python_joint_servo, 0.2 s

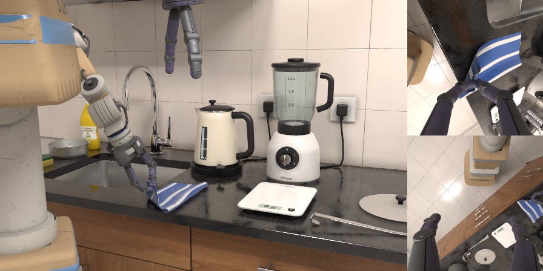R joints 124 5 -99 115 -69 28 112, 282 -70 1247, 0 0 -100, 0 100 0, 126, tips 0 -74 146, 0 74 147. L joints 41 58 -102 114 -6 -58 -49, 309 324 919, 47 5 -88, 75 50 43, 0, tips 0 6 147, 0 -10 148. Torso joints 718. Camera 70 -765 1280, 33 92 -20, 94 -34 -2
right.servo_j([2.170, 0.090, -1.732, 2.004, -1.210, 0.495, 1.957])
right.gripper.move(0.126)
right.move_thumb(0.000, -0.074, 0.146)
right.move_index(0.000, 0.074, 0.147)
left.servo_j([0.710, 1.012, -1.772, 1.990, -0.103, -1.017, -0.851])
left.gripper.move(0.000)
left.move_thumb(0.000, 0.006, 0.147)
left.move_index(0.000, -0.010, 0.148)
torso.move(0.718)

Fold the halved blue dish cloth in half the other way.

right.servo_j([2.170, 0.090, -1.731, 2.005, -1.210, 0.495, 1.957])
left.servo_j([0.769, 1.008, -1.572, 1.913, -0.536, -0.861, -0.478])
left.move_thumb(0.000, -0.021, 0.131)
left.move_index(0.000, 0.029, 0.123)
